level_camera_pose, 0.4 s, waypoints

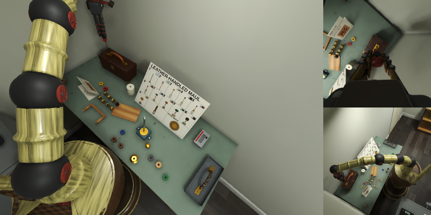R -295 590 851, -1 100 0, 0 0 100, 31. Base. Camera 886, 10 87 49, 99 -12 0
R426647463499600500500500600031 B500500500

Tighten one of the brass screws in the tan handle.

R427648463499600500581501558021
